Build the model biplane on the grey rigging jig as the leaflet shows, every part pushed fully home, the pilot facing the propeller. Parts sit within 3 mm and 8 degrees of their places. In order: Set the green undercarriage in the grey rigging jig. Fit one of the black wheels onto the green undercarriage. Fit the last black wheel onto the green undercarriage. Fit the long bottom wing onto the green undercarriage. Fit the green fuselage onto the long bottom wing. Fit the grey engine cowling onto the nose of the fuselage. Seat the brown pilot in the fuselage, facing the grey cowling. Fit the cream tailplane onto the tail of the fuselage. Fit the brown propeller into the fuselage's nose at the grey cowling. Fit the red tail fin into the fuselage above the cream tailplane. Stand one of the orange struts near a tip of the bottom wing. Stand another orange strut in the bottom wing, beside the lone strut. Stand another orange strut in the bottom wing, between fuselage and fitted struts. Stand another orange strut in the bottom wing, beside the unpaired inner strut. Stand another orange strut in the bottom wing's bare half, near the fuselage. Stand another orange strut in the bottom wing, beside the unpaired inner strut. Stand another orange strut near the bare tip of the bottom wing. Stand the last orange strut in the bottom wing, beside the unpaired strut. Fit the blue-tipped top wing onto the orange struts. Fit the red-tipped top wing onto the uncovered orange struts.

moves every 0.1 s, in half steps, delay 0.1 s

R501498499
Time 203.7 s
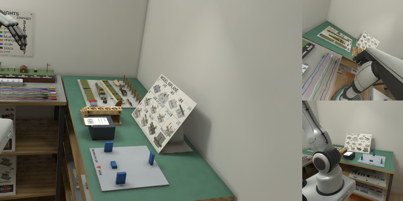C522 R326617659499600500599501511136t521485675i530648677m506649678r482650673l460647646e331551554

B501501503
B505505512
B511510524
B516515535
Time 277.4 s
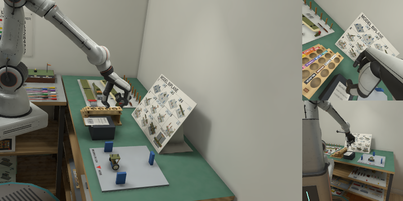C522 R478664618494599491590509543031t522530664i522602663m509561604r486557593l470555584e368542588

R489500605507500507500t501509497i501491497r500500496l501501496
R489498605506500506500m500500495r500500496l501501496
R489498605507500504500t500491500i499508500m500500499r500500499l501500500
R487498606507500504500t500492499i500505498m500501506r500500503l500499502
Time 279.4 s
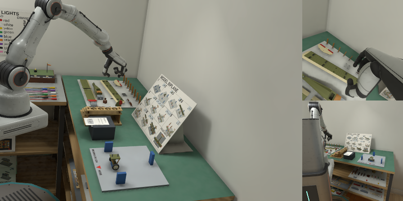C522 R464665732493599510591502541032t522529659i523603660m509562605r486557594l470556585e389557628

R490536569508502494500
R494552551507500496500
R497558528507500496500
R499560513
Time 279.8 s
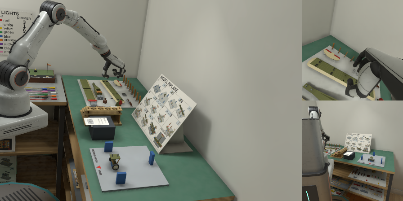C522 R463675745496599514591498540032t522529659i523603660m509562605r486557594l470556585e392564638

R500560503
R501554499
R501546496
R500536497
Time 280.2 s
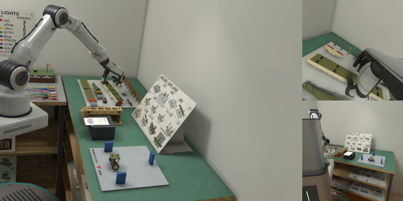C522 R463687746497599515591497541032t522529659i523603660m509562605r486557594l470556585e394569642

R500518497
hold
hold
hold
hold
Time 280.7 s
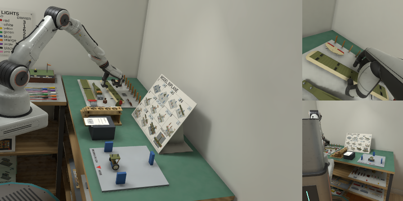C522 R463690746497599516591497540032t522529659i523603660m509562605r486557594l470556585e394570643

R500498494
R501498493
hold
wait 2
R500510497500500503500
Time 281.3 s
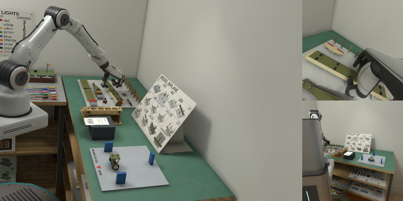C522 R463690745497599516591497540032t522529659i523603660m509562605r486557594l470556585e394570643

R500522497
R500526497
R499518499
R499514499
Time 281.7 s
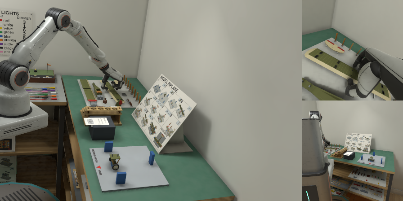C522 R463695745495599515591498540032t522529659i523603660m509562605r486557594l470556585e396572644

R500512497
R500506497
hold
Ri499500501
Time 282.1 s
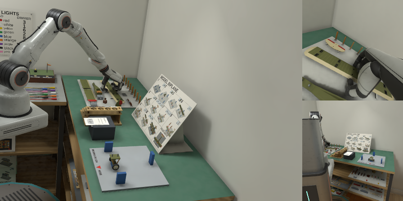C522 R463696745496599516591498540032t522529659i522604661m509562605r486557594l470556585e396573645

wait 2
R500498497t500500501
R500494497
R500494497
Rt499500500
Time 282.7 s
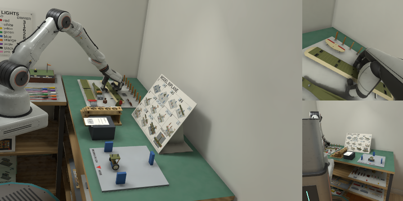C522 R463696745496599516591498540032t522529660i522604661m509562605r486557594l470556585e396572645

hold
Rt501505495i501495495
hold
Ri500501501
Rt499498502i500499500
Rt499500503i500496499m500500498r500500498l500500498
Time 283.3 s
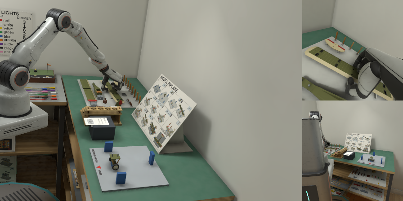C522 R463696745496599516591498540028t523533655i523603659m509562605r486557594l470556585e396572645

Rt500503502i501494497m500499495r500500496l500500496
Rt500503500i500497499r500500496l501500496
Rt501503499i501497498m500500495r500500496l501501496
Rt501504499i501496498m500500495r500500496l501501497
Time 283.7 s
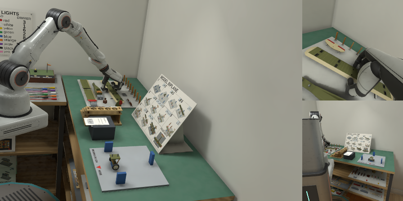C522 R463696745496599515591498540028t522532658i523601658m509561600r486557590l470556581e396572645

Rt501504498i501495497m500500496r500501496l500501497
Rm500500496r500501496l500501497
R499490499m500500496r500501496l500501497
R499472499
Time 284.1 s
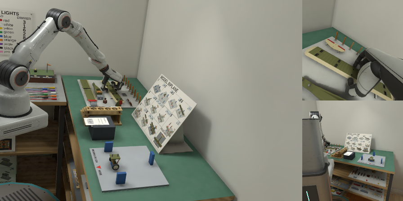C522 R463696745495599515591498540028t523532657i523601657m509561594r486558584l470558576e396572644

R501442499t500505499m500501497r499501497l500501497
R501412499
R501392499t499505499m500502498r499502498l500501498
R500380497
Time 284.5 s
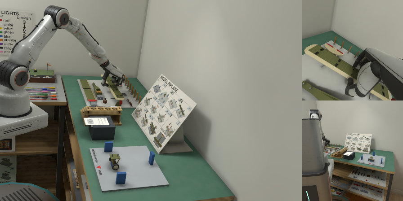C522 R463682745496599516592497540029t523532657i523600657m509562591r486558581l469559573e392565639

R500378492500502500500
R501380482499506501500i501496499m500501499r500502499
R504398459499516501500
R507422431500528500500
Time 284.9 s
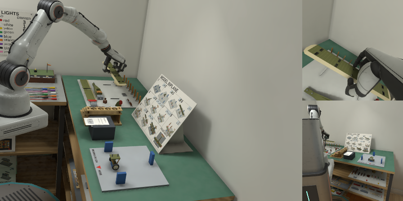C522 R463657742496599516593497537029t522532658i524600657m509564589r486561580l469559572e387557630

R509456412500538500500t501506496i501495498
R511480404499542501500
R511494401499542501500
R511500401499540501500
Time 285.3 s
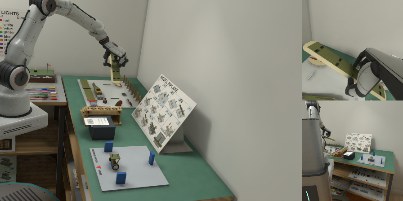C522 R466649724501598518600497509029t523532656i524601657m509564589r486561580l469559572e382551620

R510498402499542501500
R510498402497542500500
R511500401497542500500
R511500401497542500500
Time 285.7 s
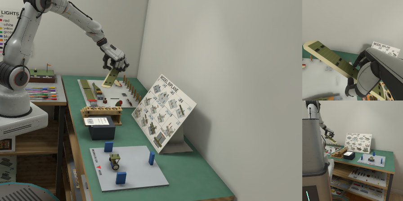C522 R468649703506598517598498479029t523532655i524601657m509564589r486561580l469559572e379547613

R511498401497542500500
R510498405496542501500
R510500402497542503500
R513500402497542500500
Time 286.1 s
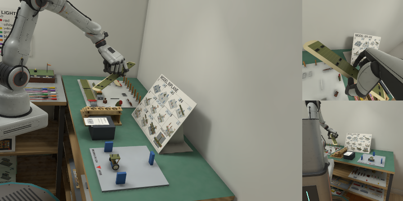C522 R471649682510598515586499450029t523533655i524601657m509564589r486561580l469559572e377546608

R511498401497542500500
R510498402497542500500
R511498401497544500500
R511500404497544500500
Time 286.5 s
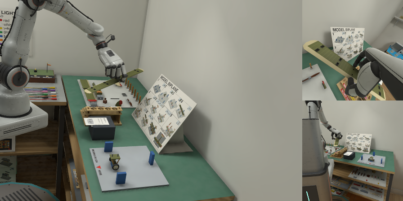C522 R473649662514598511567499426029t523533655i524601657m509564589r486561580l469559572e377545604

R511500404499542501500
R511498404499542501500
R511498401497542500500
R510500405497542500500
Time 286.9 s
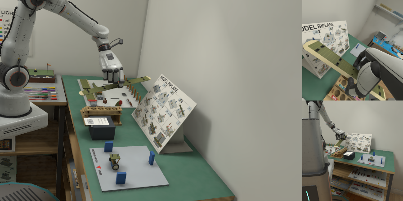C522 R476649641516598507540500408029t523533655i524601657m509564589r486561580l469559572e378545601

R510500405497542500500
R511498404497542500500
R511498404497542500500
R511500404497542500500
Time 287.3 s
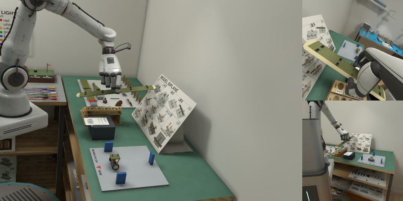C522 R478649620517599502510500401029t523533655i524601657m509564589r486561580l469559572e381545599

R513500405497542500500
R513500402497544500500
R510498405497542500500
R511498404497542500500
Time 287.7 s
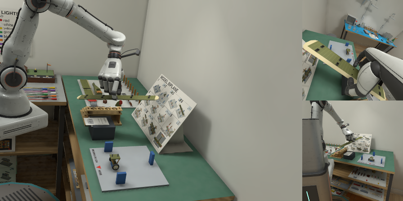C522 R481649599516599496478500402029t523533655i524601657m509564589r486561580l469559572e387546597

R511498407497540500500
R511500404499542501500
R511500404500542500500
R511500407499540499500
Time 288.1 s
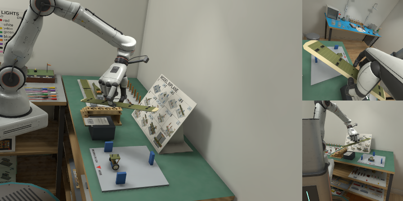C522 R484649578514599492449500414029t523533655i524601657m509564589r486561580l469559572e395549594

R509498407497540500500
R510498405497542500500
R511498404497542500500
R511498407497540500500
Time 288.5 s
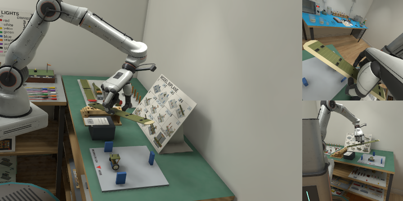C522 R486649558510599488425500434029t523533655i524601657m509564589r486561580l469559572e405553587

R510504408499540499500
R509516415500538500500
R507532428500530500500
R507548448499520499500
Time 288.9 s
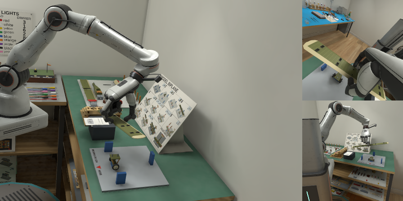C522 R489652538505599486409499459029t523533655i524601657m509564589r486561580l469559572e417561578

R503556469497514500500
R500554486
R500550494499502499500
R497544500
